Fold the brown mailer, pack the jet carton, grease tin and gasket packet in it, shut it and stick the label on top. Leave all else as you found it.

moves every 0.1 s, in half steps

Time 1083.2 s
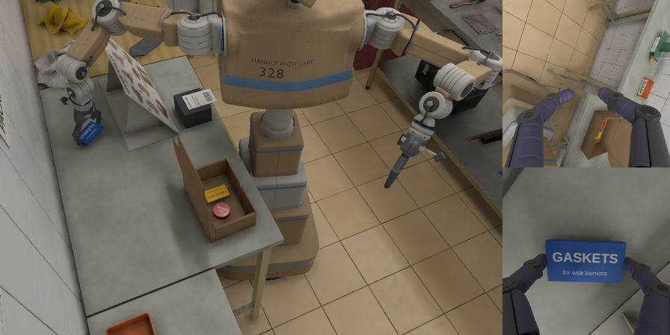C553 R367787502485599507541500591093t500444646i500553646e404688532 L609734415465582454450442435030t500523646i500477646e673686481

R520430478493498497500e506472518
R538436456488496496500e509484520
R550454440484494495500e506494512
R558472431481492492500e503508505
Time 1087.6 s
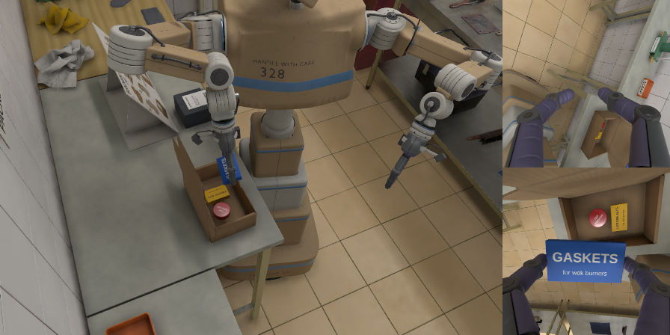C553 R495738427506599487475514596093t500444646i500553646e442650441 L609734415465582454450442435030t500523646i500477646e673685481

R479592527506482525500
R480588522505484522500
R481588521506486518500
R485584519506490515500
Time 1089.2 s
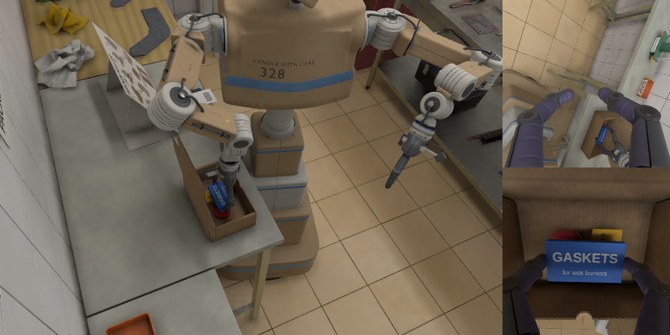C553 R490784433485599493458499591093t500444646i500553646e461679429 L610734415465582454451442435030t500523646i500477646e673685481

R498530503
R499522502t500507501i500488501
R499512502t500502500i500496500
R499504502t500499500i500501500
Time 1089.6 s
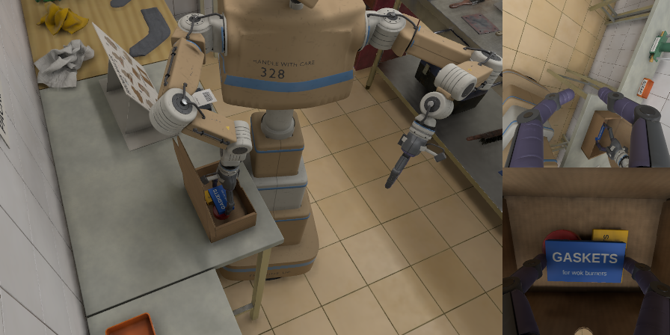C553 R490788433485599493458500591094t500443646i500554646e462684429 L610734415465582454451442435030t500523646i500477646e673685481

Rt500497500i500503500
Rt500495500i500505500
Rt500493500i500508500
Rt500497500i500506500
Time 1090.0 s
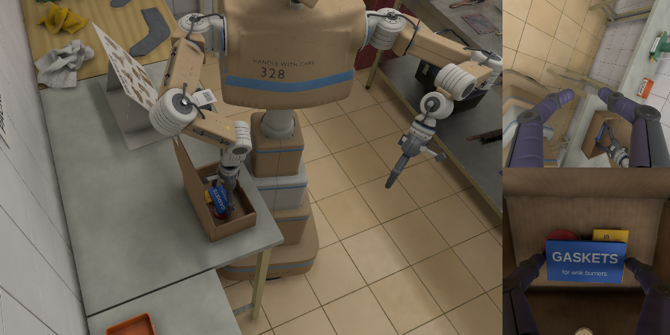C553 R490788433485599493458500591107t500436646i500561646e462684429 L610734415465582454451442435030t500523646i500477646e673685481

Ri500503500
hold
Rt500501500
hold
R499496502
R499480502
R498460503
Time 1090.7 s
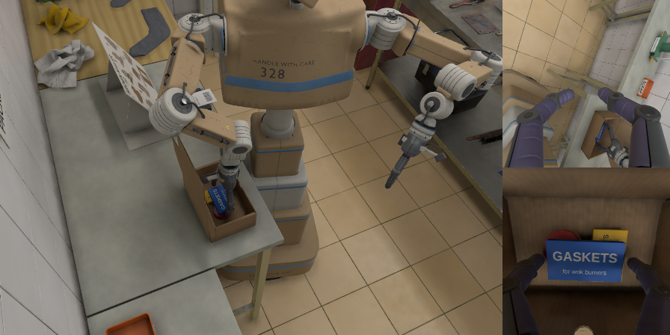C553 R490787433485599493458500591108t500438646i500562647e462683429 L610734415465582454451442435030t500523646i500477646e673685481

R498434503
R500412500498500499500t500506500i500494500
R509400492498500493500t500512500i500488500e480418512
R519400482494502488500i500488500
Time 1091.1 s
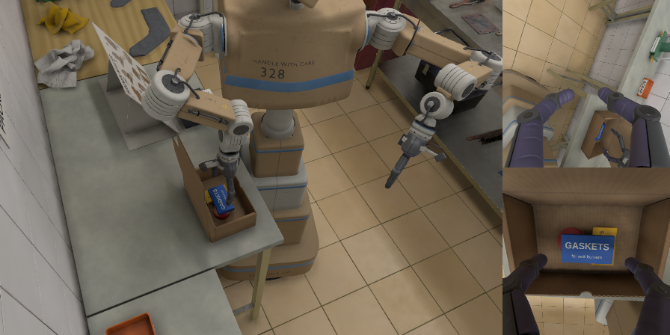C553 R491769432487599491458502591096t500443646i500557647e458669430 L610734415465582454451442435030t500523646i500477646e673685481

R529408470489502478500t500507500i500488500
R540418460484502472500t500504500i500488500
R545422457482502468500t500504500i500488500
R546422455481502467500t500506500i500488500
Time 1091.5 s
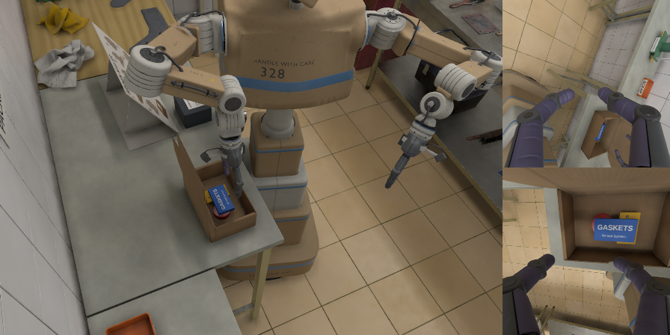C553 R499752425504598482461518590076t500451646i500544646e448657435 L610734415465582454451442435030t500523646i500477646e673685481

R542426457481502469500t500508500i500488500
R540430460484502472500t500508500i500488500
R532446469487502477500t500510500i500488500
R521462481490502484500t500512500i500495500
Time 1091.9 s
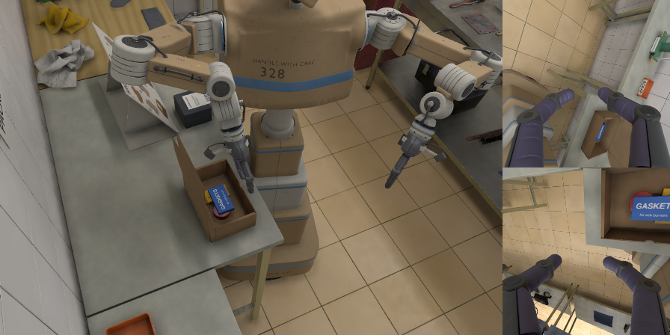C553 R509736415526592469469538587050t500462646i500528647e441654440 L609734415465582454451442435030t500523646i500477646e673685481

R509482492t500512500i500495500
Rt500512500i500496500
R500498503t500501500i500494499
Rt500504500i500498500
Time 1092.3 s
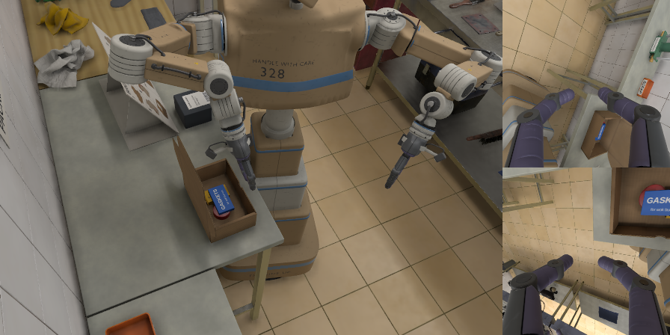C553 R511734413528590467471541586031t500475646i500522646e440654440 L609734415465582454451442435030t500523646i500477646e673685481

Rt500503499i500497499
Rt500507498i500493498
Rt500501500i500498500 B500500499
Ri500503501 B500503493
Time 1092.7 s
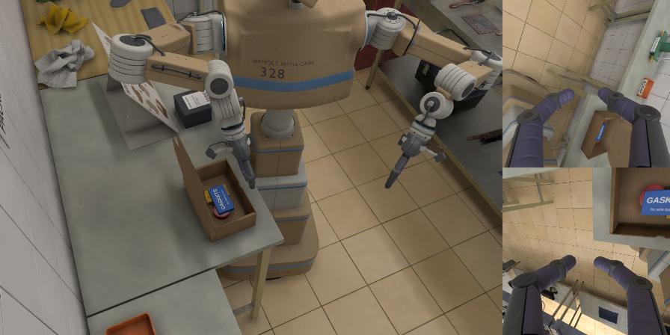C553 R511734413528590467471541586022t500479645i500517645e440654440 L609734415465582454450442435030t500523646i500477646e673685481

B500506485
B501509476
B501512468
B501515461
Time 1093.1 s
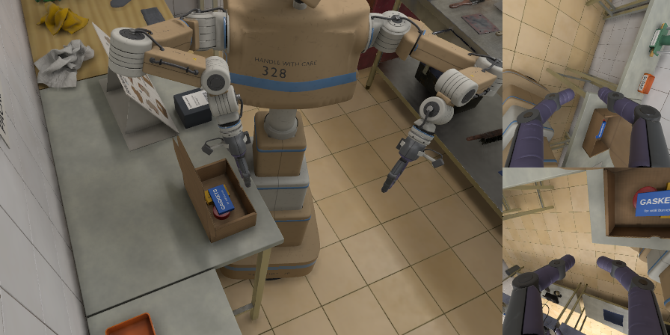C553 R507734416526590465477541588028t500477646i500522646e439654447 L606734410462582456446442439030t500523646i500477646e674685472

B501517454
B501520446
B502522440
B502524434
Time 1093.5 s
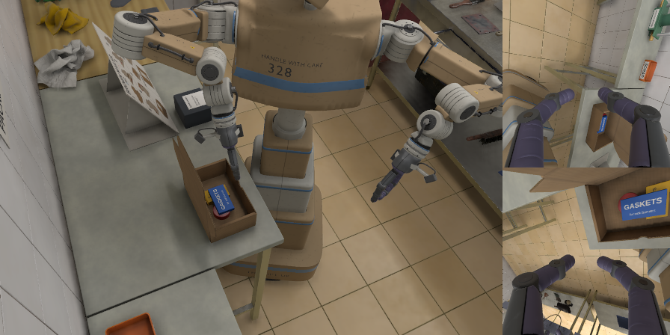C553 R500734422520590461491541591028t500477646i500522646e438654464 L597734401456582463437442448030t500523646i500477646e674685451

B502525432
B503527428
B503529422
B503530421
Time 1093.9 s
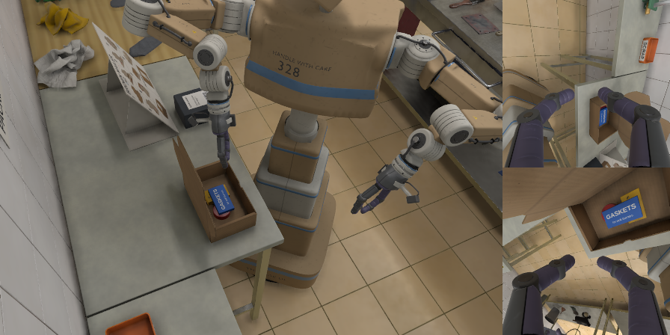C553 R493734433511590458511541590028t500477646i500522646e441654488 L582734391449582474427442463030t500523646i500477646e668685423

B503530419
B503531417
B503530419
B503529421
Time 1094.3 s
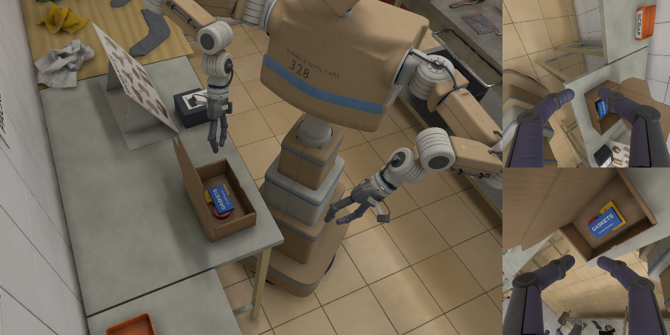C553 R488734446500590456533541585028t500477646i500522646e451654512 L564734383444582487420442482030t500523646i500477646e655685393

B503530420
B503528425
B503527428
B502526431
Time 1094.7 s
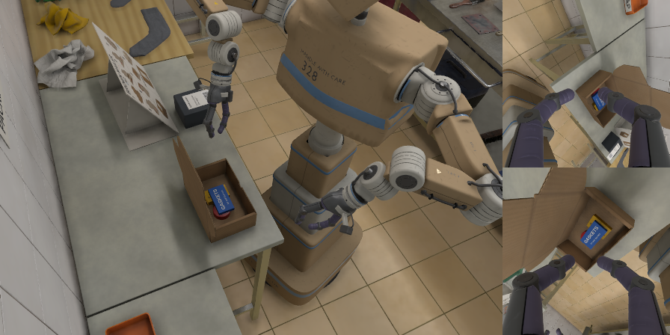C553 R486734458491590457550541576028t500477646i500522646e465654532 L547734381442582499418442499030t500523646i500477646e636685369

B502524436
B502522441
B502519449
B501517455
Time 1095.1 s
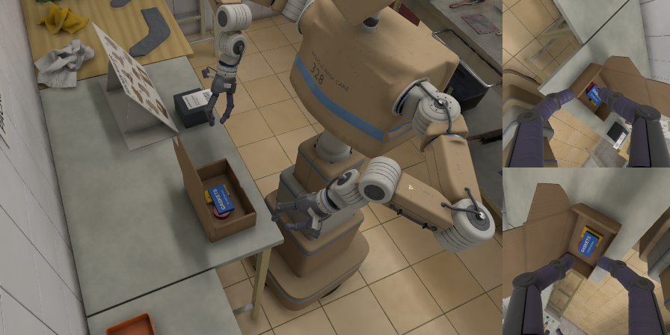C553 R486734470482590460565541564028t500477646i500522646e480654545 L531734382443582511420442516030t500523646i500477646e618685354

B501514462
B501511469
B500508477
B500505486
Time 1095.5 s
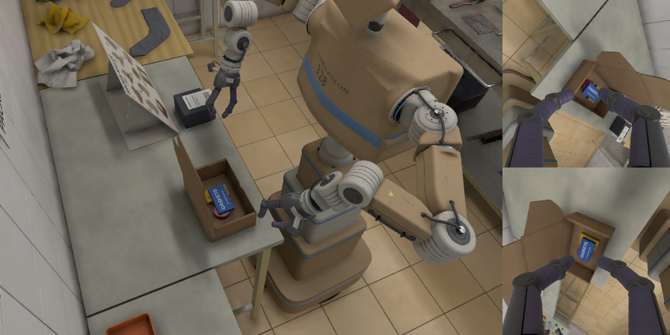C553 R487734475479590462571541557028t500477646i500522646e488654551 L523734383445582517422442524030t500523646i500477646e607685347

hold
hold
hold
hold
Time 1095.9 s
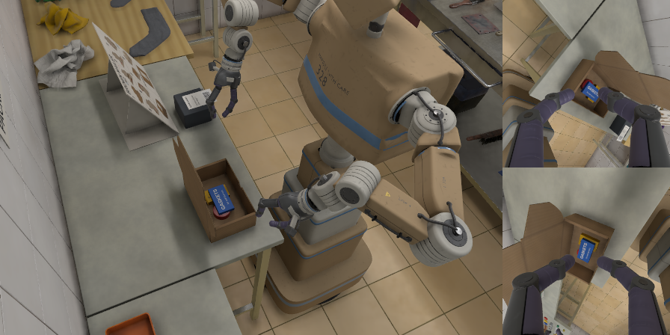C553 R487734476478590462571541557028t500477646i500522646e489654552 L522734384445582517422442525030t500523646i500477646e606685346

hold
E506501
E526501
E558502
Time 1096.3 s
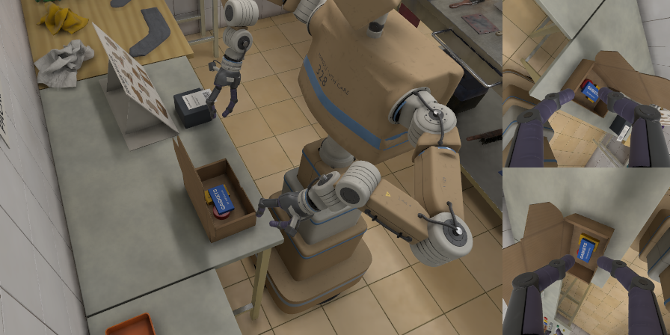C553 R487734476478590462571541557028t500477646i500522646e489654552 L522734384445582517422442525030t500523646i500477646e606685346

E592503
E619504
E634505
E636505
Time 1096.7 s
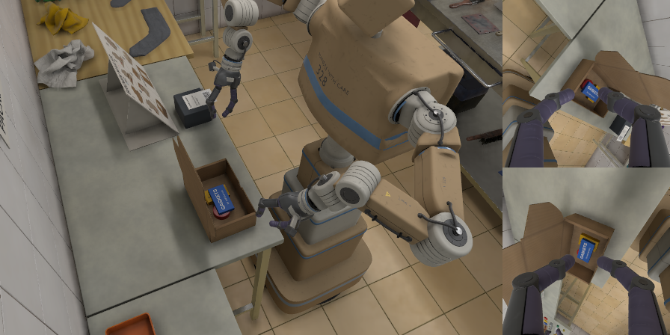C553 R487734476478590462571541557028t500477646i500522646e489654552 L522734384445582517422442525030t500523646i500477646e606685346

E626504
E601503
E565502
hold
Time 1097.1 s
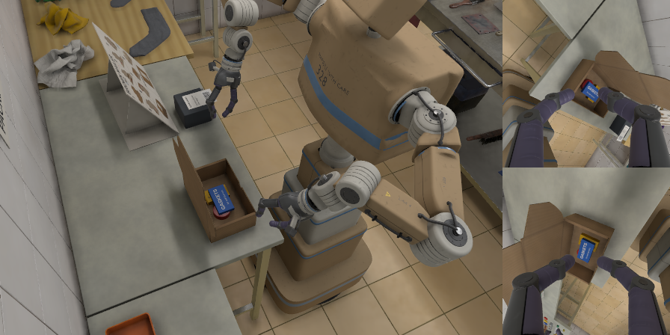C553 R487734476478590462571541557028t500477646i500522646e489654552 L522734384445582517422442525030t500523646i500477646e606685346

hold
hold
hold
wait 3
R501502503e496518500 L501502503
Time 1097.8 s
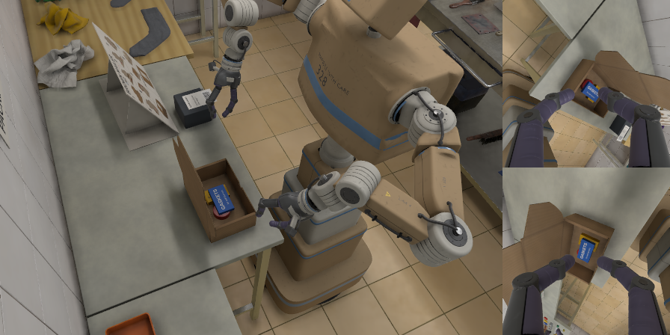C553 R487734476478590462571541557028t500477646i500522646e489654552 L522734384445582517422442525030t500523646i500477646e606685346

R501514503e491544500 L501514503e493528501
R501530503e488566501 L501528503e492548503
R502542501e487578498 L502542501e492558503
R502550501e488582497 L502550501e495560502
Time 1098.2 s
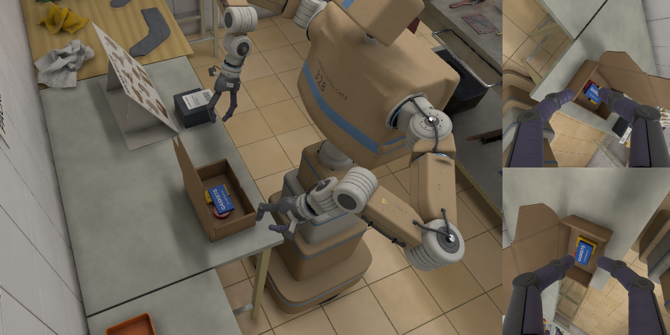C553 R487741476478590462571541557028t500477646i500522646e487666552 L522740384445582517422442525030t500523646i500477646e605694347

R503552504e490580497 L503552504e495560502
R503546504e493572496 L503546504e495556502
R502538501e495562497 L501538503e493548501
R502540501e494564495 L501540503e493550501
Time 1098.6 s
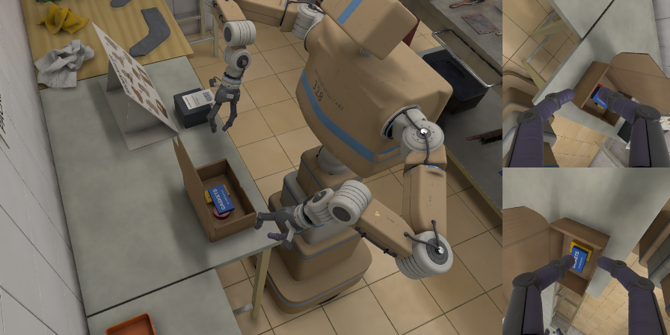C553 R487751476478590462571541557028t500477646i500522646e485682552 L522751384445582517422442525030t500523646i500477646e605706347

R501542503e495564496 L501540503e493550501
R501542503e495566496 L502540501e493552501
R504536502e494564495 L504534502e493550501
R504528502e496556494 L503526504e490546502
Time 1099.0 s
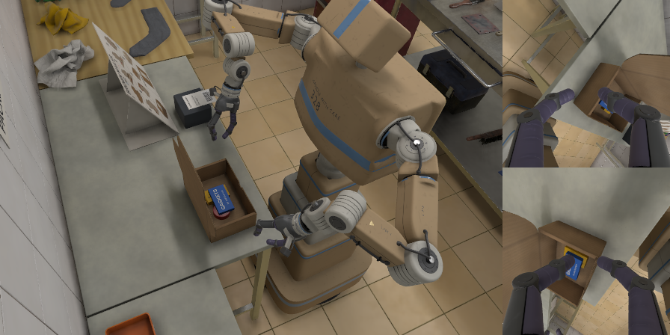C553 R487761476478590462571541557028t500477646i500522646e484696551 L522761384445582517422442525030t500523646i500477646e604717347

R502512501e498532495 L501512503e490528502
Re499510497
hold
hold
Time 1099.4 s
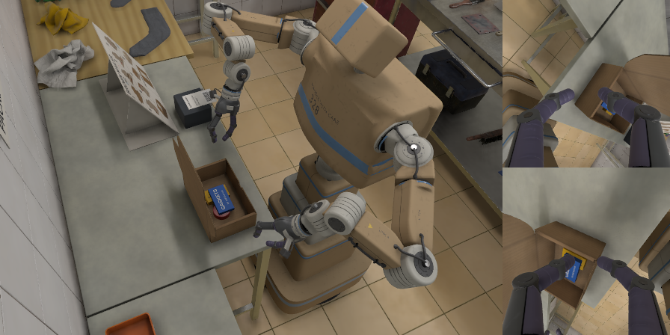C553 R487763476478590462571541557028t500477646i500522646e484700550 L522762384445582517422442525030t500523646i500477646e603721347

hold
R497492501497500496500 L496492503505498498500
R490486497495500493500e504496520 L490484502512498495500e488488501
R483478494491500487500e505490531 L481474502519496494500e482476500
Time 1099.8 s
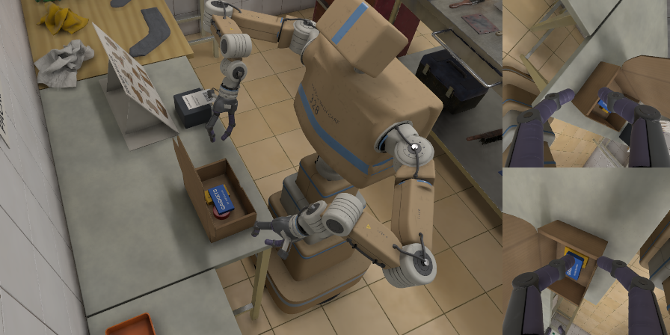C553 R486761476481590460572540556028t500477646i500522646e484699552 L521761384446582520421443522030t500523646i500477646e602719347

R476470490486500482500e508488538 L474468503525492490500e477472502
R469462487484500479500e508490538 L469462505530492488500e471470506
R466458488481500475500e507498530 L469458505531492486500e467470508
R464456487481500475500 L467458504533492487500e464470509
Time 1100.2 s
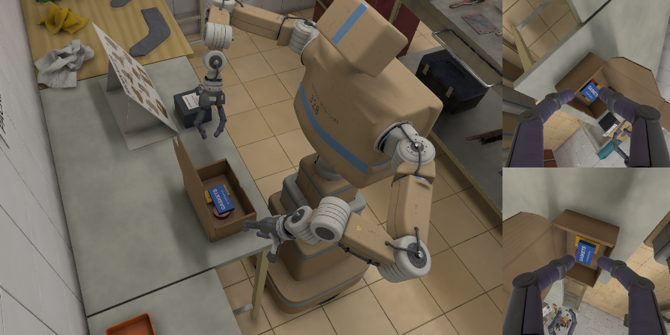C553 R479753472497586449579533551028t500477646i500522646e486697560 L513752385453580537415448503030t500523646i500477646e596713348

R466460488480500477500 L469460505533492487500e463470511
R467460486481500475500 L469460505533492487500e464466514
R465458485481500475500 L469460505532492489500e464468514
R465458485481500475500 L468460502530490488500e458472522
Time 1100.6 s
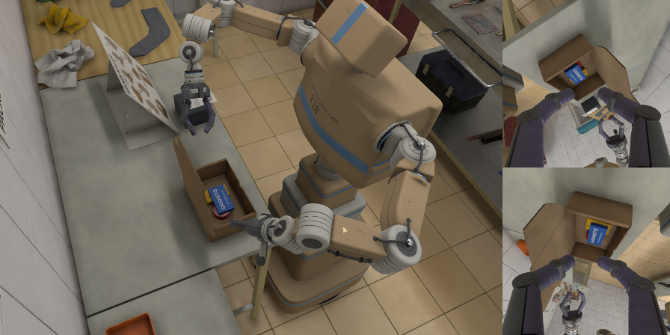C553 R471744468513577438585524547028t500477646i500522646e486698561 L506744386457573554410458485030t500523646i500477646e589706350

R468458484480500477500 L468460502531490486500e453468524
R469462485482500478500 L469462505533492487500e456462525
R467460486483500476500 L469460505533492487500e451460532
R467460486481500475500 L470460503532492489500e447464541
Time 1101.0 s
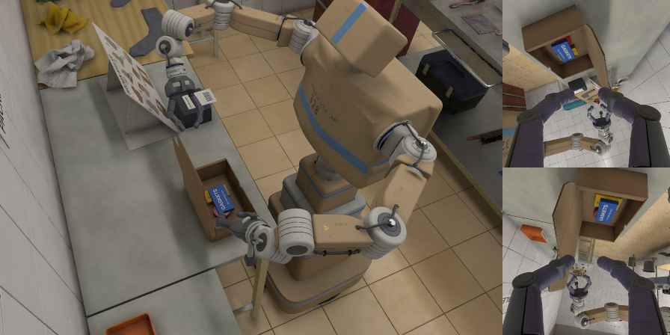C553 R465736465525566429588515545028t500477646i500522646e485697556 L499736386461563567408472472030t500523646i500477646e580698356

R468460484481500475500 L471462506532490489500e445468549
R468462484481500475500 L469462505533490487500e443470557
R469462485482502478500 L469462505533490487500
R471464486484502479500 L473462505529492490500
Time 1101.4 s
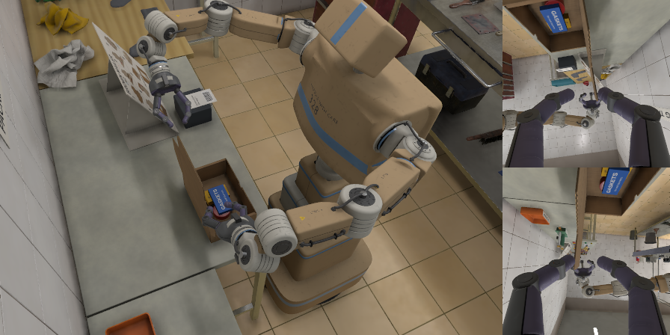C553 R456727460537548420590503544028t500477646i500522646e484694544 L490727387461547579409491460030t500523646i500477646e569692366

R475464488485502481500 L478464505527494491500
R485472490489500486500 L485474504522494491500
R494484495494500490500 L492482507516496495500
R500492500495500496500 L499490506
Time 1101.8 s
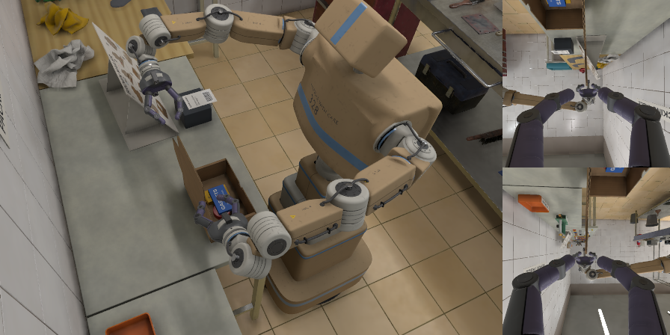C553 R452722458541538417590498544028t500477646i500522646e485693534 L487722388461538584410502457030t500523646i500477646e564693371

R504496502
L505498503
hold
hold
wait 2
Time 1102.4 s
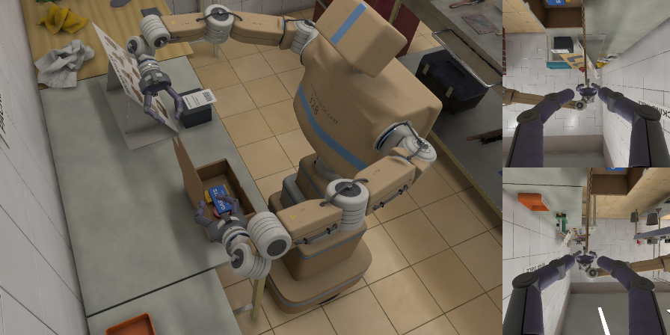C553 R452722458542538417590498544028t500477646i500522646e485693534 L486722388461538584410502457030t500523646i500477646e564693371

R508498502 L506498505
R513498502 L508498506
hold
L507498504
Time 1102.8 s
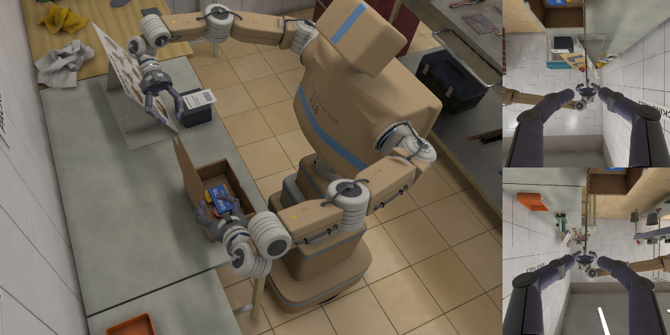C553 R453722458541538417590498544028t500477646i500522646e485693535 L487722388460538584410502457030t500523646i500477646e564693371

hold
hold
R508500497t500501500 L505500509t500499500i500501500
R510502494t500505499i500492498 L502502514t500495499i500508498
R513504486t500503500i500497500 L497504519t500496500i500504500
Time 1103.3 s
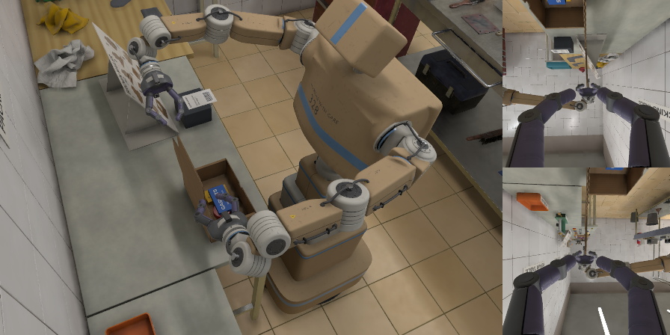C553 R453722457542538417590498544022t500480645i500519646e485694534 L486722389461538584410502457024t500521645i500481646e564693371

R515506483t500506498i500490497 L496506522t500494498i500510497
R518508478t500499501i500501501 L494508526t500501501i500499501e482510518
R519510474t500499501e501512476 L494510530t500494498i500509497
R519512474e504512473 L490510533t500502501i500497502
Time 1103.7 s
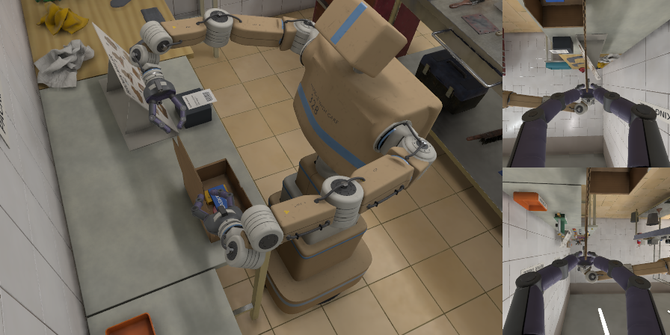C553 R456724452542538417590498544019t500481646i500517646e485695532 L484724394461538584410502457017t500518645i500485645e561695374

R519510474t500504501i500497501 L491510531t500497501i500501502
R520508477t500505500 L494510530i500500502
R519508480t500506500i500495500 L496508527t500496501i500504501
R515506483t500506500i500494500 L497506523t500495500i500505500
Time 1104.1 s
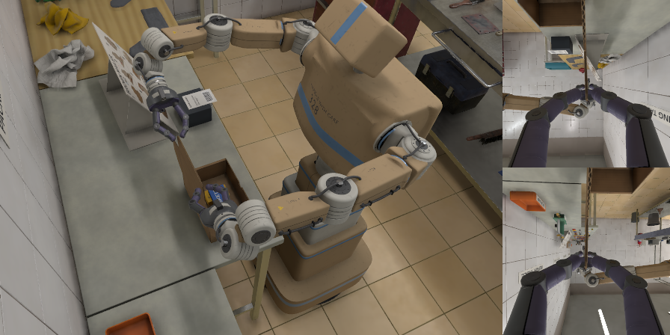C553 R458727447542538417590498544012t500485646i500514647e485697529 L481727400461538584410502457013t500515646i500486647e558696377

R513504486t500505500i500494500 L500504518t500495500i500505500
R513502491t500506500i500495500 L499502515t500494500i500506500
R513502491t500506500i500494500 L500502513t500495500i500506500
R511502492t500502499i500498499 L503502513t500495500i500505500
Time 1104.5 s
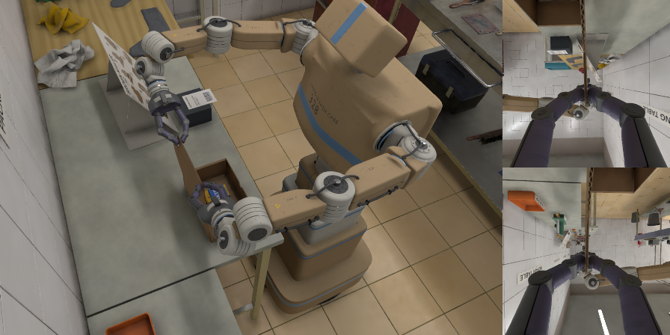C553 R460728443542538417590498544000t500492647i500509648e485699528 L480728403461538584410502457000t500508647i500492648e557697378

R510502494t500508496i500487494 L504502511t500493496i500511494
Rt500515491i500476486 L503500508t500486492i500522487
R508500502499502502500t500519489i500470481 L504500506499500502500t500480488i500530480
R510500503496502509500i500471482 L506498505496500509500i500529482
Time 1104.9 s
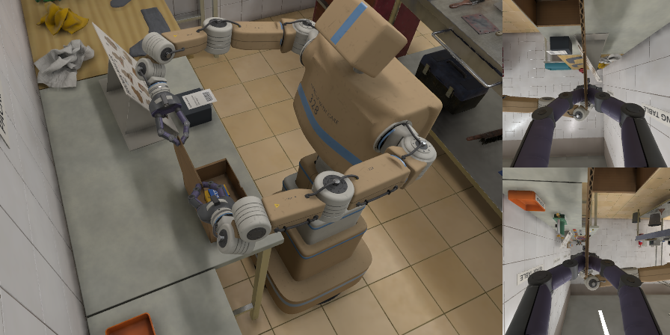C553 R460729443540538417590499543000t500494645i500507646e485699528 L479729404460538584410500457000t500507645i500494646e557697379

R512500503493500514500 L509498504493498514500i500529482e492502512
R512500503492498516500 L509498504492498516500e490502515
R512500503493500514500 L510500507493500514500e491504509
R510500503493500514500 L514516520496506507500e510520480
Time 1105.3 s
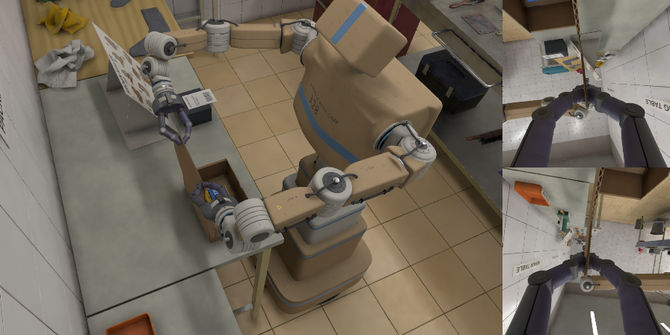C553 R462729443537537415589512543000t500494645i500507646e483704534 L480729404456537582411489457000t500507645i500494646e555697381

R510500503493500514500 L514514520496506509500e536548435
R511502501491500518500 L510500503489500522500e554576417
R513502500488500525500 L508492493484496532500i500527484e559588429
R514502503484500532500 L511494496483496534500e554576449
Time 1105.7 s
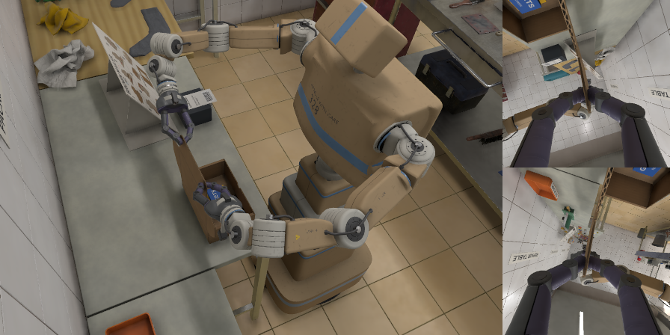C553 R463729443531536412586530542000t500493645i500507646e483711542 L481730405450536579414470459000t500507645i500494645e565711367

R516504508483500534500 L516494503485498535500e551558460
R515506510483500534500 L519496507485498535500
R513506509483500534500 L519498507485500535500
R513508509484500532500 L517500506485500535500
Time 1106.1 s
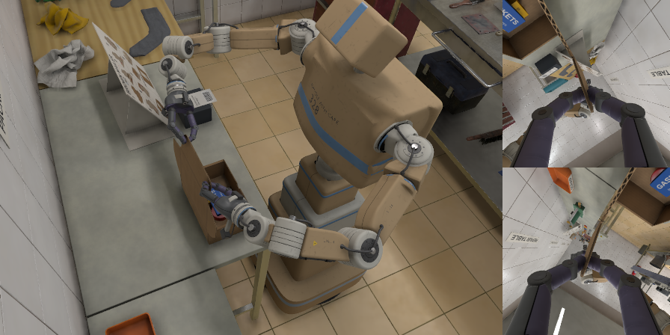C553 R465729444522531408575556536000t500493645i500507645e484720551 L484730406441532574424445464000t500508646i500494645e575723360

R515510510484500532500 L516502508485500535500
R517512511483500534500 L518504509484500537500
R519512511483500534500 L520504510484502537500
R519512511483498534500 L522504509485502535500
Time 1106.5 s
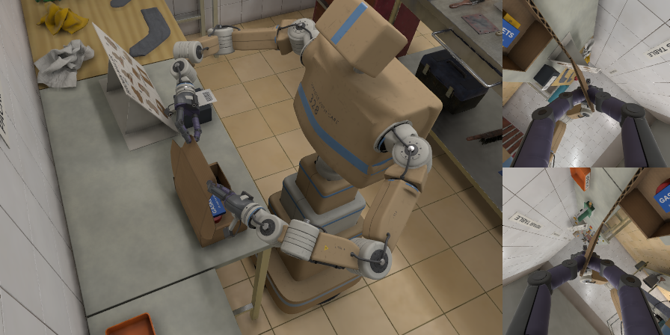C553 R468731446515524404558576528000t500493645i500506645e487727559 L487732408434525571441424472000t500508646i500494645e584733357

R520512510481498533500 L522506509487502536500
R520514510481498533500 L521508508487502536500
R519514511483498534500 L521510508485502535500
R517516511483498534500 L518512509485502535500
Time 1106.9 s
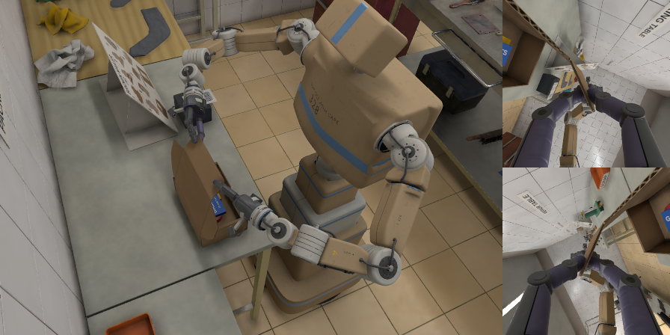C553 R472734448512515402537591518000t500492645i500506645e490733565 L490735409430515570463409482000t500508646i500494645e592740357

R515518510481498533500 L518514509485504535500
R515518510481496533500 L517514506485504535500
R515518510483496534500 L515514505485504535500
R512518508483496534500 L513514504485504535500t500479488i500527485
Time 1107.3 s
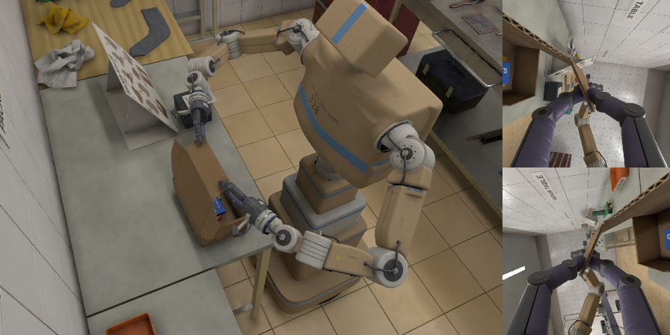C553 R475737449512505401513599506000t500492645i500506645e494738569 L493738411429505571487401494000t500508646i500494645e598746358

R510520507483496534500 L513514506485504535500
R508520506483496534500 L511516505483504534500
R508520506483494534500 L510518503483506534500
R507518504483494534500t500520489i500473484 L506516501484506532500
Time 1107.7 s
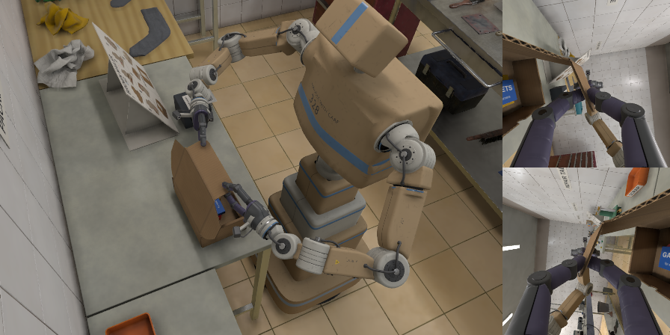C553 R476741450514497401491599496000t500492645i500506645e496742570 L495741411431497573510401505000t500508646i500494646e600749359

R505520504485494535500 L506516501484506532500
R503518504485494535500 L504516500482508531500
R501518503485492535500 L502516501482508531500
R499518502487492536500 L501516498481508533500
